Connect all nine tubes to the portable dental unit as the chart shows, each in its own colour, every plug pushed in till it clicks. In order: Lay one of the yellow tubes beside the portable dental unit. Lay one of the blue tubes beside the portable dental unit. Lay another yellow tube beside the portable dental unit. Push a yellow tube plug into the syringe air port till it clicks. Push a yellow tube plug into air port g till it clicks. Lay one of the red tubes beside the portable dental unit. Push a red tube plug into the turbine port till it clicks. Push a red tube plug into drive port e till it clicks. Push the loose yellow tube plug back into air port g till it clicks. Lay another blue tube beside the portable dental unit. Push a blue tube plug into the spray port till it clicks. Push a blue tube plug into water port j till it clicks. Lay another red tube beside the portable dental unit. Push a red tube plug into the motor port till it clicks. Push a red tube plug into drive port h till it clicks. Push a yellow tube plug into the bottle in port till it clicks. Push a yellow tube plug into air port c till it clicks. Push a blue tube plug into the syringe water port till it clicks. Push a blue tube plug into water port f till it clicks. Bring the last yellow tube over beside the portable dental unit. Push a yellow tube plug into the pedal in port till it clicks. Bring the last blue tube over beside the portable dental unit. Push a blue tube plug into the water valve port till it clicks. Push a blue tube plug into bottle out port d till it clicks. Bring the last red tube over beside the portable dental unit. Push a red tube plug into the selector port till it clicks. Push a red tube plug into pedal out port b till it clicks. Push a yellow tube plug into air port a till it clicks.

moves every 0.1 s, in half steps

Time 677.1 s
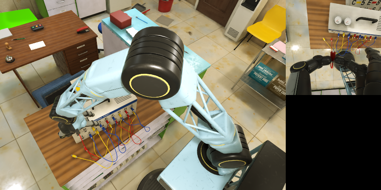C553 R437724352496599516580494560006t500482657i530604672m500512661r470604672e510567318

R516598466499498496500t500504498i500499501m500495498r500498501e447550488
R502600469499498496500t500505497i500496503r500496502e442560488
R485600475500496497500i500494503m500494497r500495503e439570491
R473598479500496497500t500506497i500493503m500493497r500494503
R460594484t500506496i500495502m500492496r500495502
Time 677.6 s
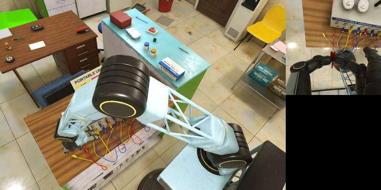C553 R435751344499599515578491562006t500482657i530598674m500512661r470599674e494585315

R450590488499498499500
R443588490499496499500i500498501r500498501
R442586491499498499500
R440584487499498499500
R438584487499496499500
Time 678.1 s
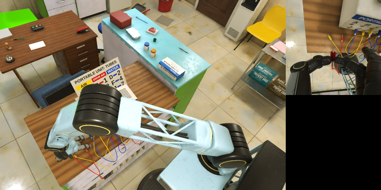C553 R420776340502599514577489563006t500482657i530595676m500512661r470596676e479611315

R435582487499496499500e463600506
R435582490499498499500e468604508
R442584494500498500500e472606506
R452590495500498500500
R466596503
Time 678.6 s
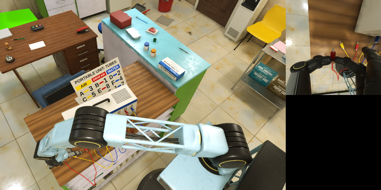C553 R404799338506599514575487565006t500482657i530595676m500512661r470595676e470641316

R479600510
R490588513
R496572510
R497552506
R500536503
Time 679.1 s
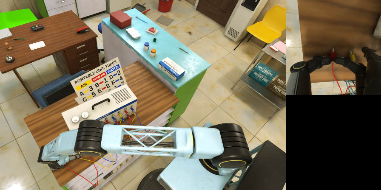C553 R400822340505599513575487565006t500482657i530595676m500512661r470595676e469664318

R500518503t500505498m500491495r500499500
R501514501m500489496
R501514501m500489495
hold
hold
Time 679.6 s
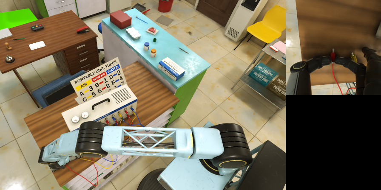C553 R400823340505599514575487565006t500483657i530595676m500512659r470596675e469666318

hold
hold
Rt500504499i500503499m500492497r500502499
Rt500499500i500514493m500500499r500506497
Rt500494501i500522487m500508500r500518490
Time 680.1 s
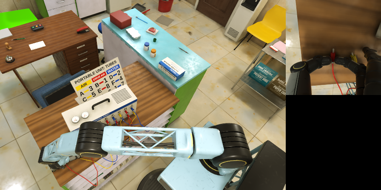C553 R400823340505599514575487565006t500483656i530600674m500513659r470599674e469666318

R501512501t500492502m500510501r500517490
Rt500491503i500516489m500510503r500517488
Rt500490504i500511492r500514489
Rt500490505m500502501
Rt500490506r500505496
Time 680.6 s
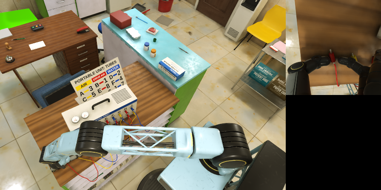C553 R400823341504599513575488565020t500479654i530625657m500523660r470623658e469666318

R501494499t500490506
R501474499t500489507
R507456501499498504500
R517444503497496511500t500501500
R530446507495496520500t500505498
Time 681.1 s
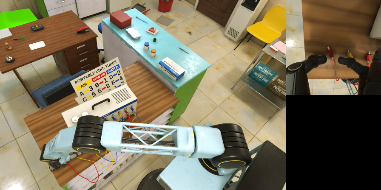C553 R402815340499599512574492567030t500469661i530624658m500523661r470625657e469654319

R538454506492496528500t500506497
R544460506492494531500
R545460505491492533500
R547458506489492534500
R547458506489494534500e527446582
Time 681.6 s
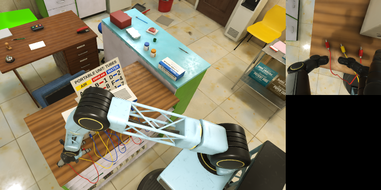C553 R413804342470595504568519571025t500475658i530624658m500523661r470625657e474630333

R547460506492494534500e527460579
R545462502492494534500e527472582
R547464506495496534500e519484558
R550468512503500531500e507492515
R541482512515506520500e494498475
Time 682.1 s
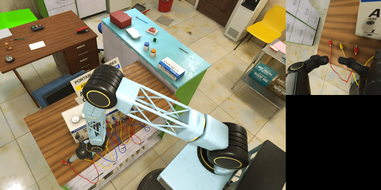C553 R425793344442581500556540573025t500475658i530624658m500523661r470625657e479622346

R527502512524514504500e482506432
R514516514528518494500e476512404
R509520514530520490500e477518392
R509520511532520489500e480522389
R510520510532520489500e482532386
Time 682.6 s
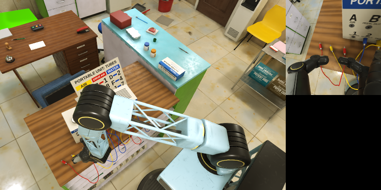C553 R430795348446580528567520571025t500475658i530624658m500523661r470625657e474626325

R510520510534520491500e485540389
R509520511534520491500e489550384
R509522511532520492500
R509522508534520494500
R506526511534520494500
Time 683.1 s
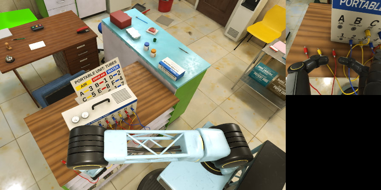C553 R434800352460570559579495561025t500475658i530624658m500523661r470625657e472638296

R500534517530518495500
R495542520521512498500
R491544521511506500500
R490534516
R493518507
